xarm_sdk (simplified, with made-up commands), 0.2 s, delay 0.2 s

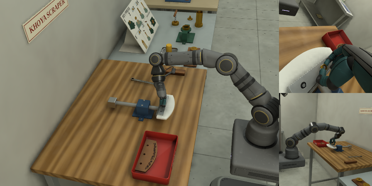R 516 -2 71, 0 0 -100, -32 95 0, 3, tips 15 27 90, 15 49 91, 5 36 60. Base. Camera 272 1031 1023, 25 -73 -63, -96 -28 -6
arm.set_servo_cartesian([516.1, -1.8, 71.5, 179.9, -0.1, -161.6])
arm.set_gripper_position(35)
arm.move_thumb(15.2, 26.8, 89.8)
arm.move_index(15.5, 49.1, 90.9)
arm.move_middle(5.5, 36.4, 59.6)
base.move(0.0, 0.0, 0.0)

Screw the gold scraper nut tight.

arm.set_servo_cartesian([517.0, -3.2, 72.3, 180.1, -0.2, -217.7])
arm.set_gripper_position(0)
arm.move_thumb(15.1, 31.8, 87.9)
arm.move_index(16.7, 43.5, 88.2)
arm.move_middle(5.5, 36.4, 55.9)
base.move(0.0, -0.1, 0.0)
